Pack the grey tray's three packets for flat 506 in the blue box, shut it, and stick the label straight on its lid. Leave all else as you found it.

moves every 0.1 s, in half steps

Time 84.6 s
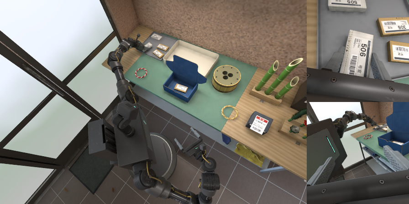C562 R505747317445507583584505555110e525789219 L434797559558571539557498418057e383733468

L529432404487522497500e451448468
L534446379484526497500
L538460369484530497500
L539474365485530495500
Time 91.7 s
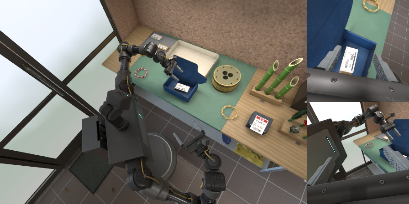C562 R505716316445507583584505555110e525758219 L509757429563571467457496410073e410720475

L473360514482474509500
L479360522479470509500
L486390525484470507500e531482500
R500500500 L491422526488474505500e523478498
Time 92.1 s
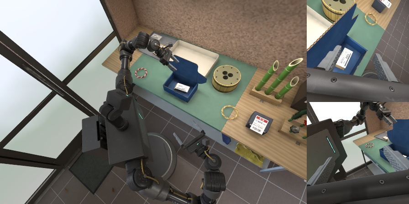C562 R506716316445507583584505555110e525758219 L504729433566570471478482404073e414715475

L494442526489476504500e506474500
L495448530490476502500e494468498
L498456540489472501500e483468496
L497464550489468501500e474472496
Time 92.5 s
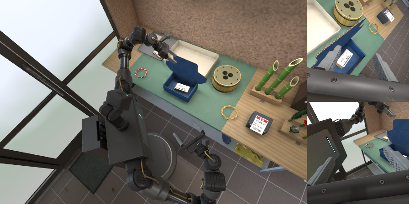C562 R505716316445507583584505555110e525758219 L503719440569569478496474404073e413709475

L497474563487462500500e471478494
L498488580486454501500e471486494
L498502595485448503500e470496495
L496524615483444504500e473504495
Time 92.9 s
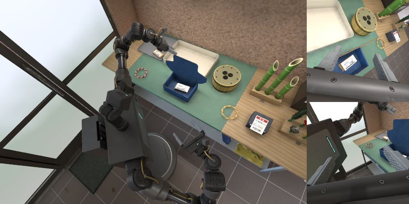C562 R505716316445507583584505555110e525758219 L503718457573568494527464411073e407706475

L493546631485440505500e474512496
L488566634488442511500e483514499
L482576629494448516500e494512500
L476586621499452520500e503508500
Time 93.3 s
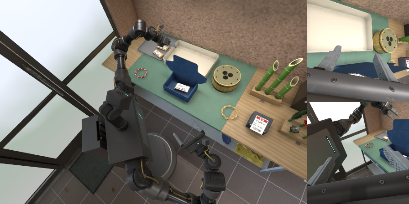C562 R505716316445507583584505555110e524758219 L500729480567573513557460428073e404709474

L470594619502450523500e509506502
L461598614502446525500e514504502
Re500500497 L452600609504440527500e520486501
L447596599502436525500e528478501
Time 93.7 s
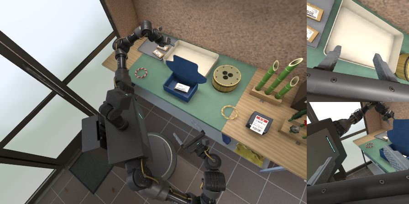C562 R505716316445507583584505555110e524758219 L493749503545583533585472455073e406709475

L438594600502424525500e541468501
L427594601501416527500
L433580582499422523500
L440568562497428519500
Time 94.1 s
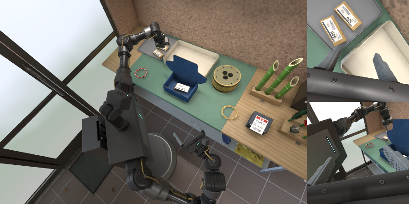C562 R506716316445507583584505554110e525758219 L482765520513588546599486500073e415704475

L442564553497430516500
L444560547497430516500
L447558544497432513500
L456552536497442510500
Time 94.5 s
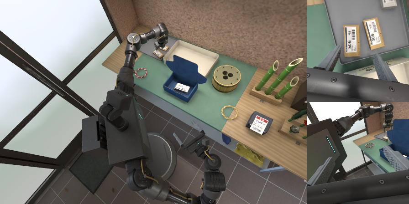C562 R505716316445507583584505555110e525758219 L470777530481589543588496547073e432702474

L464546527496452507500
L477528515498470506500
L489512504
hold
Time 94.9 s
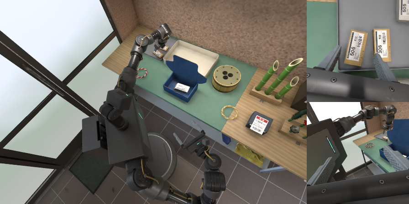C562 R506716316445507583584505555110e525758219 L465783534469588535575501566073e444706471

hold
hold
L500510503
L496522505
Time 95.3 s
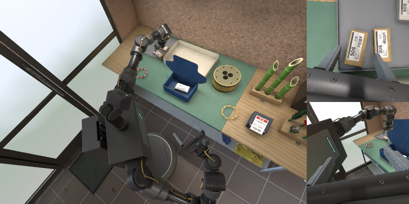C562 R505716316445507583584505555110e525758219 L465785534469588535575501566073e444706471

L494542508
L490556512
L490560512
L491556511
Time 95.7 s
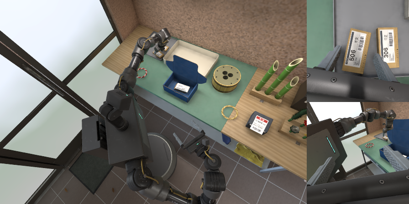C562 R505716316445507583584505555110e525758219 L463795536468588535575501566073e445712471

L494550508
L493542505
L495530503
L496518505
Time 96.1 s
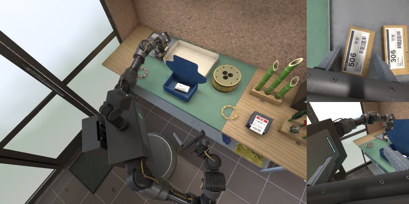C562 R505716316445507583584505555110e525758219 L462803537469588535575501566073e447718471

L497510503
hold
hold
L501498498500500500496
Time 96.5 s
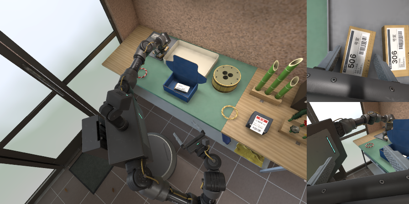C562 R505716316445507583584505555110e525758219 L461804538469588535575501566073e447719471

hold
L500500500500500500496
L500500500500500500496
L500500500500500500496
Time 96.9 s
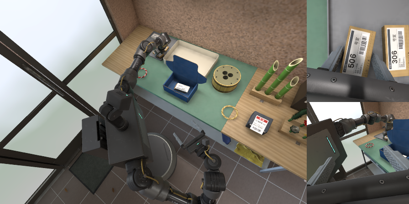C562 R505716316445507583584505555110e525758219 L461804538469588535575501566063e448719471

L500498500500500500496
L500498500500500500496
L500500500500500500496
L500500500500500500496
hold
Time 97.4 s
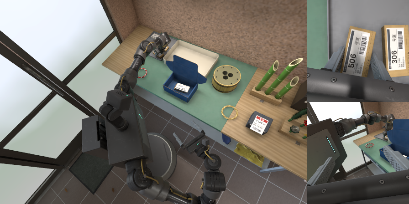C562 R505716316445507583584505555110e525758219 L461804538469588535575501566058e448719470

L500500500500500500496
hold
L500500500500500500506
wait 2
L500476494501506498500
L499450489501514496500
L497436476499526492500
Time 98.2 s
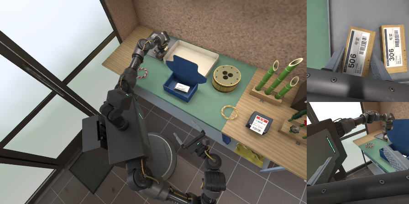C562 R506716317445507583584505555110e525758219 L462800537471588537578499562057e442714472

L494440464498538490500
L496450452500550487500
L499460446500556487500
L499468439502560486500
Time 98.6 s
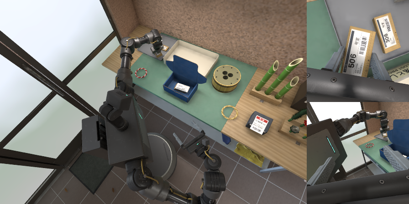C562 R505716316445507583584505555110e525758219 L461789528491590543593492535057e414711475

L499474436500560487500
L497478429500560487500
L495480422499560489500e399540474
L493482413499560492500e404520471
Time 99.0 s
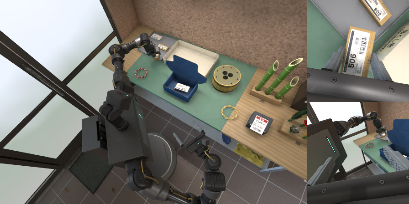C562 R505716316445507583584505555110e525758219 L461784514517589542598484494057e391721471

L491484403501562496500e418500470
L491486387498562499500e430482472
L494486374495562503500e443466478
L503488364492562506500e468456488
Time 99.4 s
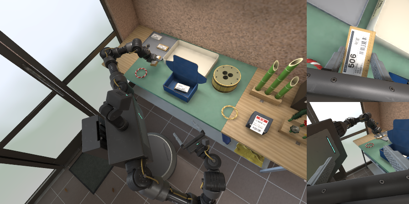C562 R505716316445507583584505555110e525758219 L459781492534589531587483454057e376719466

Re500498497 L516490361492562506500e493464496
L532492364490562505500
L546490371490562502500
L561490382493562499500
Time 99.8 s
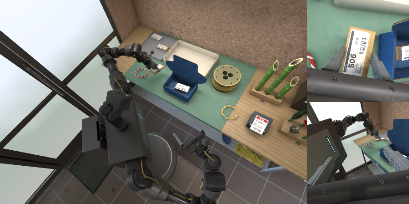C562 R505716316445507583584505555110e525758218 L465778466541591512561482423057e377714466

L574492392498562496500
L586492402502562494500
L596492411506562492500
L603494422509560492500
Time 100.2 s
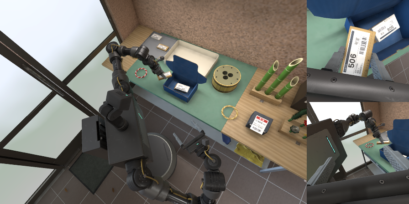C562 R505716316445507583584505555110e525758218 L479776448545589497528482406057e394714473

L608496429514558493500
L611498434516558493500
L609502440518556494500e634500503
Re500504506 L595508450515548495500e616498494
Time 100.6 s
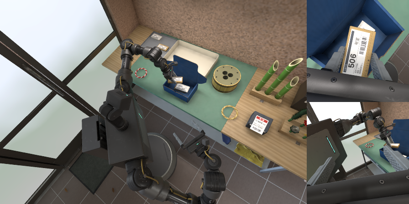C562 R505716316445507583584505555110e524758218 L503776433545588486482493402057e421715475

L575514464514536496500
L542512481507520498500
hold
hold
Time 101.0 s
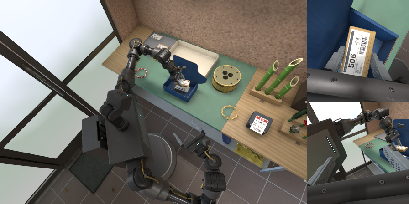C562 R506716316445507583584505555110e525758219 L514778428543589483465499406057e434715474

L497498500501500498500
hold
hold
L500522500
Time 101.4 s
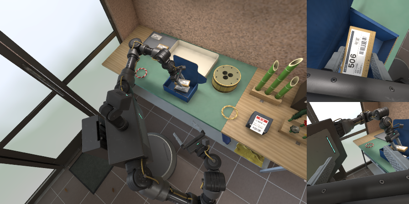C562 R506716316445507583584505555110e525758219 L513778428544588484465500406057e433715474

L498544499
L497560500
L500562500
L500550500
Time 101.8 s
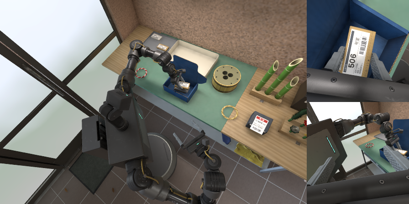C562 R505716316445507583584505555110e525758219 L513789428544588484465500406057e434719474

L498534499
L497520500
L498512499500500500517
hold
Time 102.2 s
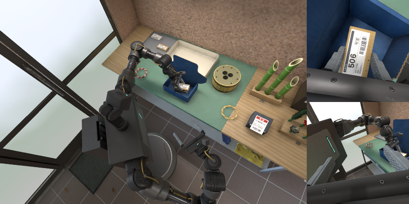C562 R505716316445507583584505555110e525758219 L513794428544588484465500406060e433722474

hold
L500500500
hold
hold
L497472500
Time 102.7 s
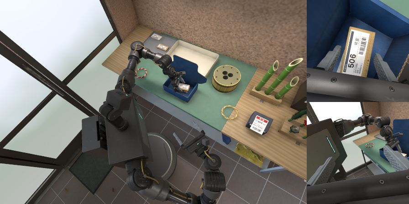C562 R505716316445507583584505555110e525758219 L513794428544589484465500406074e434722474

L494442500
L493408496498502499500
L491390492498506496500
L491380482497510492500
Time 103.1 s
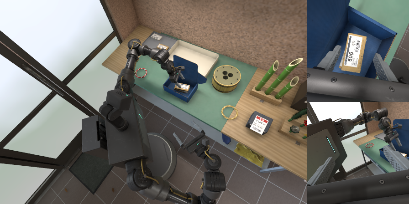C562 R505716316445507583584505555110e525758219 L512775427545587482463500407074e431716475

L492378469493514489500e483458501
L496386449492520485500e489462501
L500390432489524482500e497464497
L506396421490528484500e517470496
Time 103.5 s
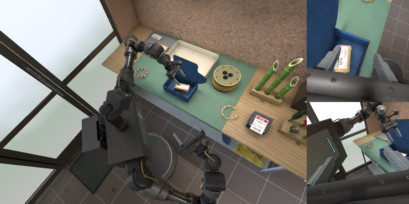C562 R505716316445507583584505555110e525758219 L511752416551581470451499413074e429708475

L513400417490528487500e536468491
L517408409489530488500
L517416406489532488500
L512430418491532489500
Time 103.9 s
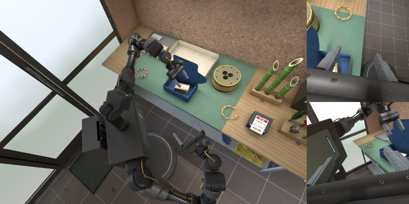C562 R505716316445507583584505555110e525758219 L514734398550574454433499426074e438702473

L509444434492528491500
L506468463495516493500
L502488486
hold
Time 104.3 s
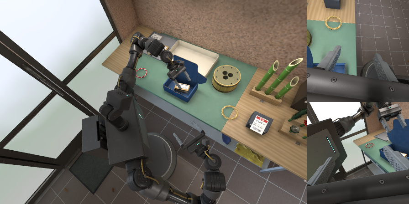C562 R506716316445507583584505555110e525758219 L515728392548571448426500433074e443700471

L499500502500500500500
L500500500
B500500503
B501500511
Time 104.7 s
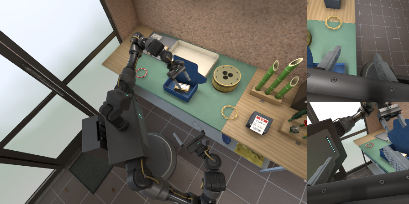C562 R506716317445507583583505555110e525758219 L515728392548571448427500432074e442700471

B503500522
L499500504 B504500534
B505500545
L497500503 B506500555
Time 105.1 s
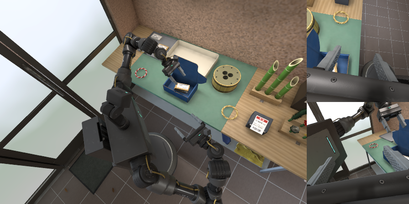C562 R506716327436507576577505564110e535758231 L507728404553571454435500424074e429700473

R497500503 B506500562
B507500569
L499500502 B508501573
L499500502 B509501576
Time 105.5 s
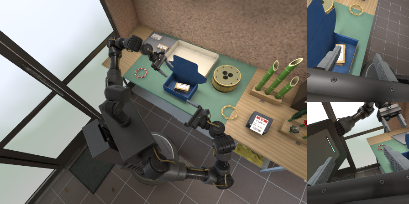C562 R504716347421507561561505579110e552758258 L489728422562571466452500412074e399700474

B509501578
B508501578
B508501575
R498498499 B507501569
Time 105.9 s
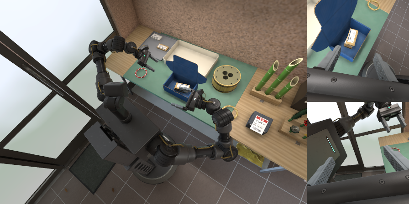C562 R497716368409507541542505591110e565758292 L465728437568571481474500404074e365700466

B507501564
B506501556
B505500547
B504500536
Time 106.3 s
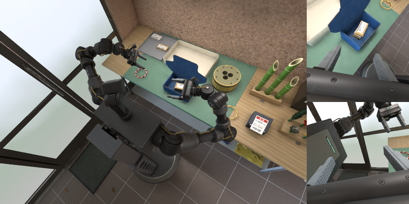C562 R490716382404507526526505596110e569758319 L447728444570571492489500401074e342700456

R501500496 B503500526
L504500498 B502500515
hold
hold
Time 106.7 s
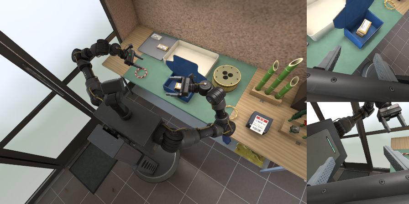C562 R488716384403507522523505597110e569758328 L443728446570571495493500400074e336700452

hold
hold
R500500500
hold
hold
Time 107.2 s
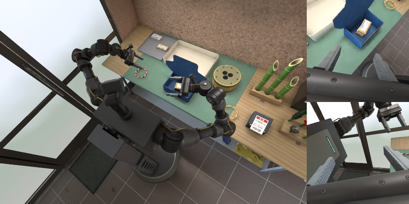C562 R488716384403507522523505597110e569758327 L443728446570571495493500400074e336700453

hold
R525512511496504486460 L518510516500510500460
R555528525492508475460 L538520535499522502460
R588542541489514464460e545414475 L566536561499532502460
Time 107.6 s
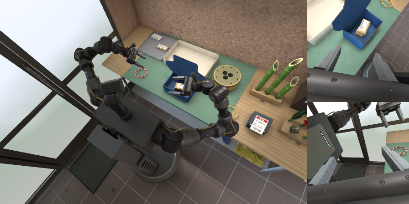C562 R493718386404516525526505597102e572753326 L446730449570571490486500401073e339701455

R610552549487516463460e548396465 L584546577499534502500
R623552553489518464460e547382454 L593552585500534500474
R625552551490518468460e535390459 L592552583501534498500
R626552549491520471473e525400471 L589552578501534498500
